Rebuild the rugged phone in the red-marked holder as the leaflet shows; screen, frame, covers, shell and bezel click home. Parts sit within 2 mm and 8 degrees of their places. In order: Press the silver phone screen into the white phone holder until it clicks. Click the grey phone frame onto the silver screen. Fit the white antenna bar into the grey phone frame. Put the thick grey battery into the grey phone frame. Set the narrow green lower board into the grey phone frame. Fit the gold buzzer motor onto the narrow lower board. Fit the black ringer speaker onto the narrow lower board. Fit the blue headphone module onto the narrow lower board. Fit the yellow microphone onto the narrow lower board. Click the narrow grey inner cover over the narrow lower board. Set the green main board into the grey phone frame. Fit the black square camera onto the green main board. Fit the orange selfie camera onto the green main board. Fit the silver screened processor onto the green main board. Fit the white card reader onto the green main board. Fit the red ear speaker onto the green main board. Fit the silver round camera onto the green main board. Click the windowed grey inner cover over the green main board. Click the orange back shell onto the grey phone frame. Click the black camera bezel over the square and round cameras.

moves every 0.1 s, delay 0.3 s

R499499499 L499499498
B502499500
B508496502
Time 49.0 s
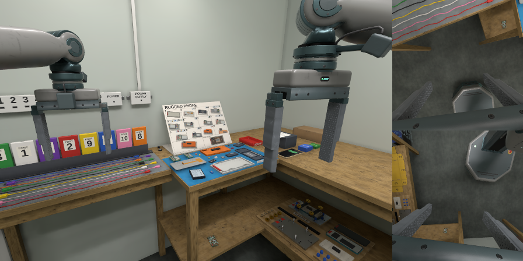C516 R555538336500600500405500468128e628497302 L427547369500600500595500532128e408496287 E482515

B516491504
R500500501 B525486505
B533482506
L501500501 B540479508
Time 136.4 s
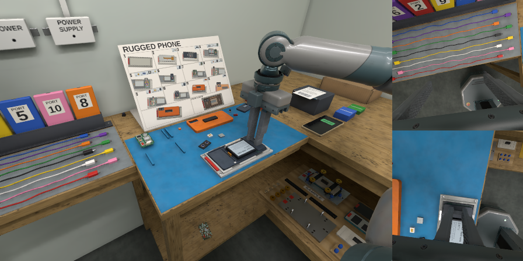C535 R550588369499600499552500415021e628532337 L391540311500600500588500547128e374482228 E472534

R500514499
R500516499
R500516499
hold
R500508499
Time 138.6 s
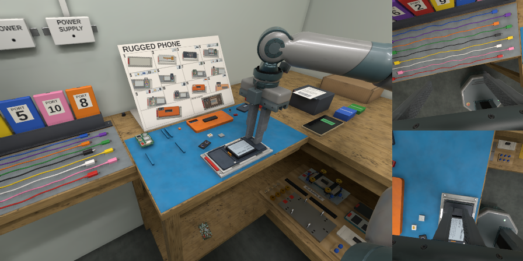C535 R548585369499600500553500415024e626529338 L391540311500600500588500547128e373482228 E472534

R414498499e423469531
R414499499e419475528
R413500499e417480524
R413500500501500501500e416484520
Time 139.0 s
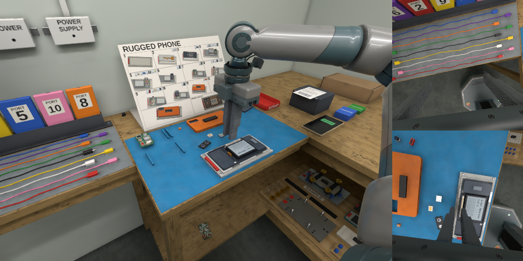C535 R527583369500600499553499415015e609519347 L391540311500600500588500547128e374482228 E472534

R413499500e414488516
R413499499e414492512
R420503499e419497508
R431510499501500500500
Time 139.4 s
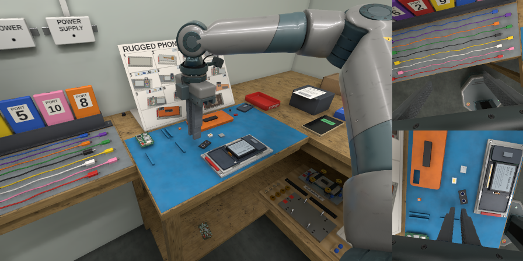C535 R500583370500600499553499415015e584511355 L391540310500600500588500547128e374482228 E472534

R450512500
R471509500
hold
R497501500
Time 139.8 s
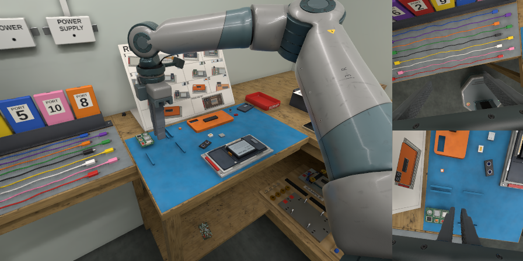C535 R475584370501600500553499415015e559509358 L391540310500600500588500547128e374482228 E472534

hold
R501500500500500501500
hold
R501502500
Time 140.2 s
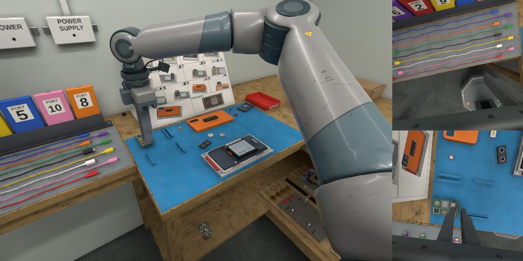C535 R467586370501600500553500415015e551510359 L391540310500600500588500547128e374482227 E472534

R501507500
R501510500
R501511500
R501508499
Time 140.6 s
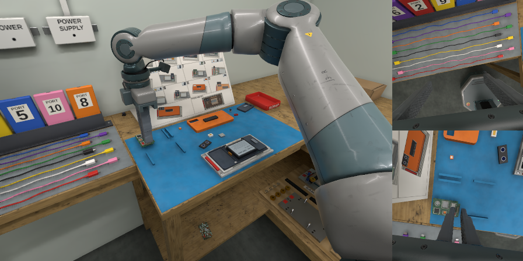C535 R467586370500600500553500415015e551511359 L391540310500600500588500547128e374482227 E472534

R500505499
R500501499500500500485
hold
hold
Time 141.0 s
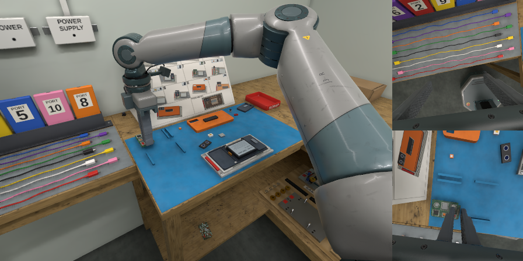C535 R467589370500600500553500415015e551512360 L391540310500600500588500547128e374482227 E472534

hold
R501495499
R501488499
R508481497
R520477492e518487495
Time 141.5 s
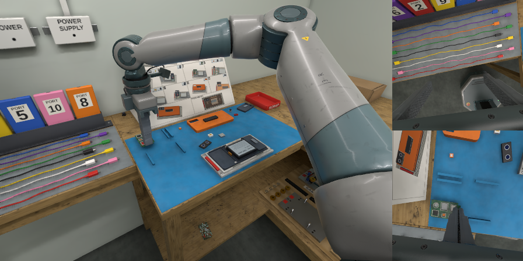C535 R467590370500600500553500415002e551513360 L391540310500600500588500547128e374482227 E472534

R537479485e536486494
R554483478e553489493
R567490473e565495492
R574494471e571500490
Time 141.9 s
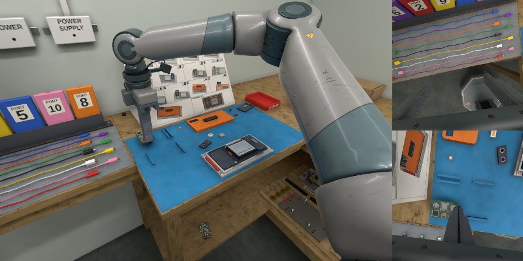C535 R468587370500600500553500415002e553511359 L391540310500600500588500547128e374482227 E472534

R576497470e573504487
R577499469e574509484
R577500468e574513481
R577500468e574517477
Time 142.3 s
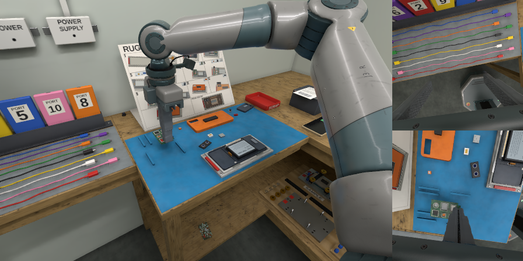C535 R484582363499600501553501415002e572508356 L391540310500600500588500547128e374482228 E472534

R571503470e568520477
R561509475
R545512481
R526510489
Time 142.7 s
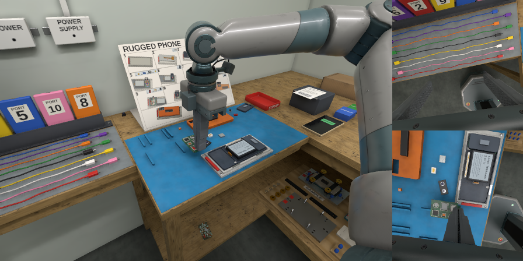C535 R511582353499600501553501415002e596511350 L391540310500600500588500547128e374482228 E472534

hold
hold
hold
hold
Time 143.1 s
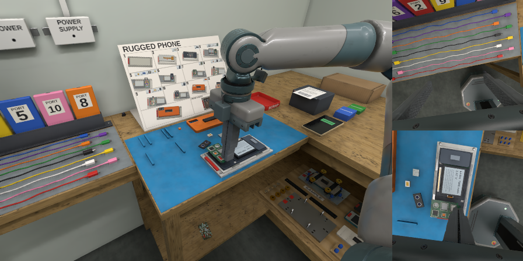C535 R527585347499600500553500415002e612517345 L391540311500600500588500547128e373482228 E472534

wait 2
R500503499
R500507499
R500509499
R500508499
